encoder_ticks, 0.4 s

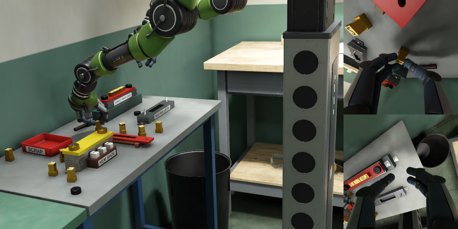R joints 21 16 75 45 -84 90, 589 -318 155, 12 4 -99, -41 -91 -9, 25, tips 0 -22 145, 12 21 147, -12 21 147. L joints -6 14 55 12 -33 -138, 578 74 39, 4 -60 -80, 85 45 -29, 8, tips 0 14 145, 12 -16 146, -12 -7 146. Torso joints 833. Base. Camera -311 1343 519, 41 -86 -30, -91 -41 -6
2285,2227,2903,2562,1095,3069,25,0,-22,145,12,21,147,-12,21,147,1981,2202,2673,2187,1677,480,8,0,14,145,12,-16,146,-12,-7,146,833,0,0,2048

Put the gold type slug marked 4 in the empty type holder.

2285,2227,2903,2562,1095,3069,25,0,-22,145,12,21,147,-12,21,147,1981,2202,2673,2187,1678,480,0,0,9,144,12,-11,145,-12,-5,145,833,0,0,2048
